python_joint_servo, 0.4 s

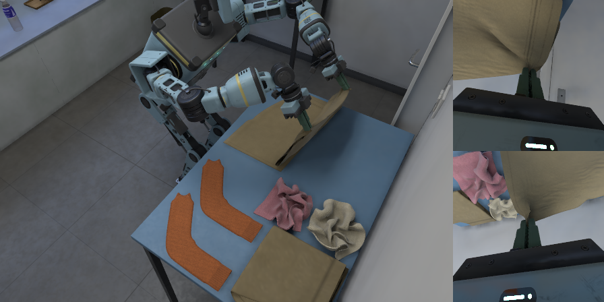R joints 141 27 -85 68 -103 83 -138, 721 -198 1066, 56 -1 -83, 1 100 -1, 3. L joints -39 146 74 87 67 -59 61, 726 200 958, 70 -1 -71, 1 100 0, 3. Torso joints 307. Base. Camera 977 -1036 1962, -37 51 -77, 83 56 -3
right.servo_j([2.465, 0.470, -1.478, 1.193, -1.798, 1.454, -2.416])
right.gripper.move(0.003)
left.servo_j([-0.673, 2.541, 1.295, 1.512, 1.171, -1.035, 1.069])
left.gripper.move(0.003)
torso.move(0.307)
base.move(0.000, 0.000, 0.000)

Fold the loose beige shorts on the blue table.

right.servo_j([2.468, 0.369, -1.474, 0.965, -1.798, 1.411, -2.539])
right.gripper.move(0.000)
left.servo_j([-0.818, 2.561, 1.511, 1.416, 1.095, -1.120, 0.954])
left.gripper.move(0.001)
